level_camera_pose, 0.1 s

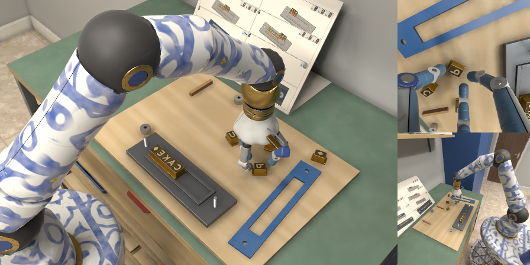R 100 721 607, -1 100 1, -100 -1 3, 33, tips 0 -43 147, 13 8 147, -13 8 147. Base. Camera 778, -2 72 69, 100 2 0
R525680402499600501400499503033t500500500i500500500m500500500 B500500500

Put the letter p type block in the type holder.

R525681402499600501400499503033t500500501i501501500
